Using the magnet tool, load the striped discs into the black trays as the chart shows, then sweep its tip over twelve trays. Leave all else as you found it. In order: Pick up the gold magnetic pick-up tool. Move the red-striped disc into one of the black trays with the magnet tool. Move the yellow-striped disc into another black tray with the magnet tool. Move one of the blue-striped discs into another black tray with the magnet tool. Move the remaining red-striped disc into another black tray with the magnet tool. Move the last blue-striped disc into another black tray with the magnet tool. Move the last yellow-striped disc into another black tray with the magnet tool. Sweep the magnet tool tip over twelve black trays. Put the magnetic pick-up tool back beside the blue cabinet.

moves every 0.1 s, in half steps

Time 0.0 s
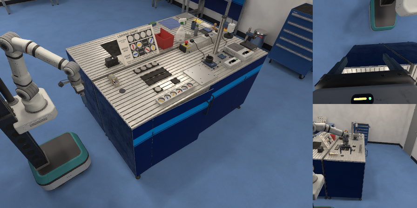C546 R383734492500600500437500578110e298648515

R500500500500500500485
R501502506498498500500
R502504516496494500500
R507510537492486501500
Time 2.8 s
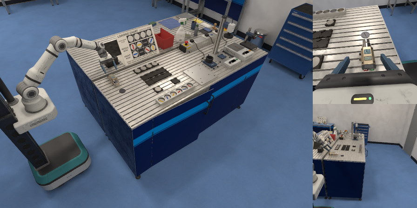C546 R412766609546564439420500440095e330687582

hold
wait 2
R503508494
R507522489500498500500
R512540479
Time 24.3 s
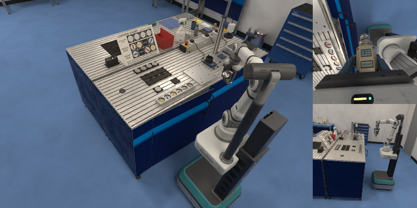C546 R634716532493600495558500419064e635648442

B512500500
B523500500
B534499496
B542499495
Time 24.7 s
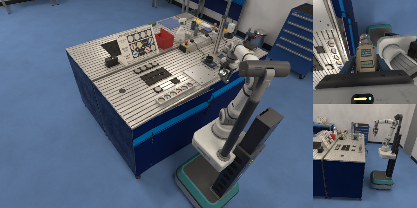C546 R629716536493600495559500419064e630648449

B547498494
B550498494
B549498494
B544498494
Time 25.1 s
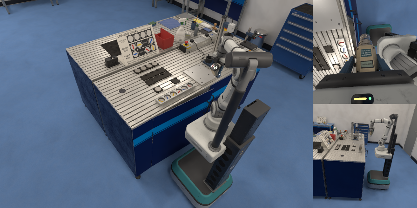C546 R616716555493600495559500419064e618648465

B537498494
B527498495
B515497496
hold
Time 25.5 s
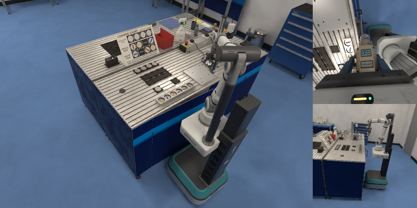C546 R609716564493600495558500419064e611648474

hold
hold
hold
hold
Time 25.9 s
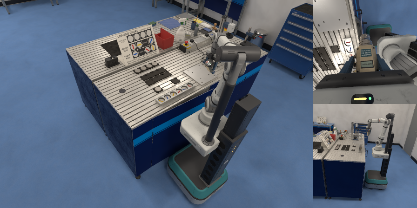C546 R609716564493600495558500419064e611648474

hold
hold
R498496500 B500500500
R492504499500498500500
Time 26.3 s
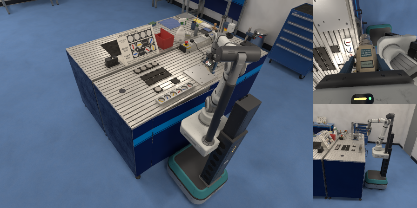C546 R609716564493600495558500419064e611648474

R482514498498496502500
R464536497496490504500
R446556495493486505500
R428574493491482507500
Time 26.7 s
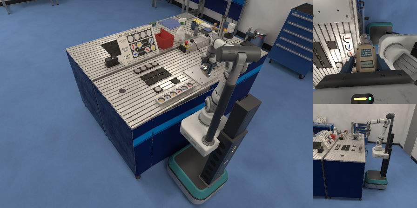C546 R601726564491599491564499424064e613648477

R420582492491482509500
R416588492491480509500
R418588492491480509500
R424578493491482509500
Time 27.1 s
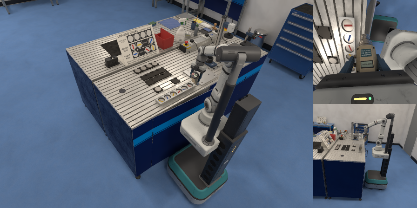C546 R584746562486598483575499434064e614646490

R436566494493484507500
R454544496495488506500
R472526497
R488508499498498502500
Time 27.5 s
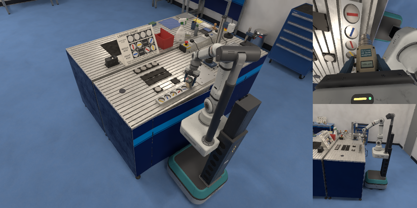C546 R575755562484597480579500439064e610646501

R498498498
hold
hold
hold
R492496503496500504500
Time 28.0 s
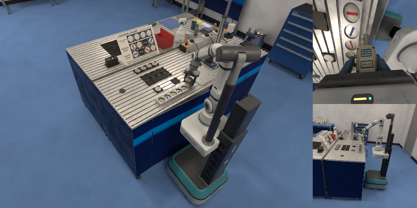C546 R575756562484596479579500439064e610646502

R479496510487500509500
R462500518476500516500
R450502523470500523500
R443502525465500527500
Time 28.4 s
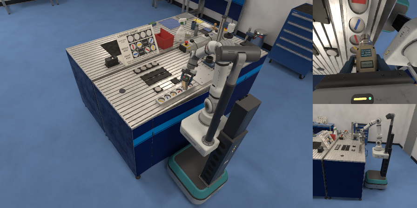C546 R566757565472588463579500439064e606647515

R445502525465500527500
R458508522472500521500
R473516513481500514500
R487520505
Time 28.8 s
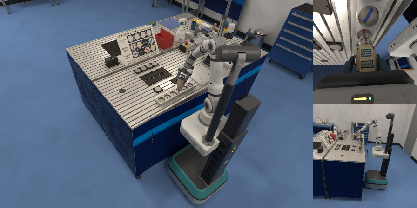C546 R558760569461576448580499439064e601652532

R498522500
R502520498
R502516500
R500512500
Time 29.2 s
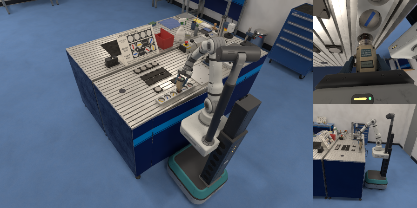C546 R558765569461576448580500439064e600654537

R500512498498500500520
R500506498
R502502500
hold
hold
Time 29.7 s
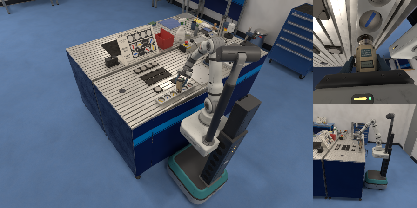C546 R558766569461576448579500439064e599655538

R502502500500500500500
hold
R500500498
R500498498502500498500
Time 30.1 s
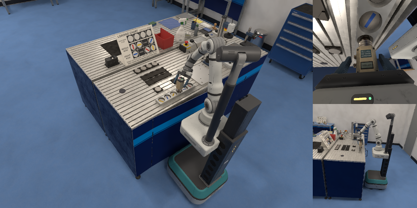C546 R558766569461576448579500439084e600655538

R500488500509500493500
R502474500519500486500
R504454496535500473500
R506438497550500465486
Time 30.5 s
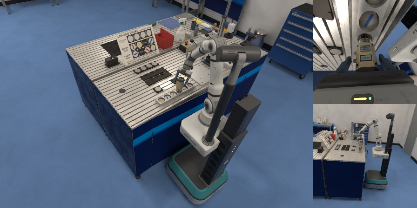C546 R558762569469586459579499439084e601650527

R506428499556500459500
R508430501554500461500
R506444503543500468500
R504462502530500479500
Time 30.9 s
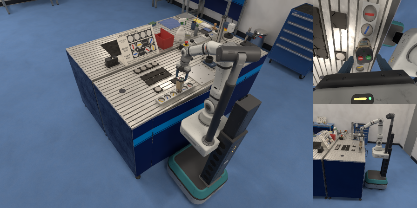C546 R560749569493599491580500439070e608646504

R502480502515500489500
hold
hold
hold
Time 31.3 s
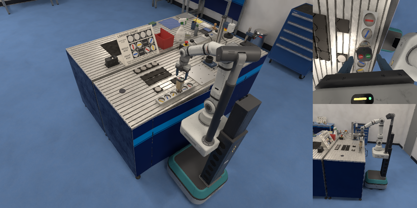C546 R560745569500600501580501439070e609646501

R493498509
R484498519498500500500
R476502524
R474508522
